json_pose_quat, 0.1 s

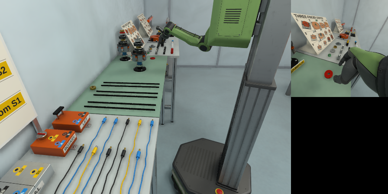R 589 -454 927, 44 4 -90, 28 -95 10, 23, tips 15 20 124, 15 73 125, 6 44 74, -10 41 66. Base. Camera 16 907 1303, 40 -76 -51, -90 -44 -4
{"arm": {"position": [0.589, -0.454, 0.927], "rotation": [0.016, 0.963, 0.150, 0.225], "gripper": 0.023, "thumb": [0.015, 0.020, 0.124], "index": [0.015, 0.073, 0.125], "middle": [0.006, 0.044, 0.074], "ring": [-0.010, 0.041, 0.066]}, "base": [0.000, 0.000, 0.000]}

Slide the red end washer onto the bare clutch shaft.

{"arm": {"position": [0.599, -0.484, 0.884], "rotation": [-0.002, 0.967, 0.101, 0.236], "thumb": [0.015, 0.021, 0.124], "middle": [0.006, 0.044, 0.075], "ring": [-0.010, 0.041, 0.067]}}
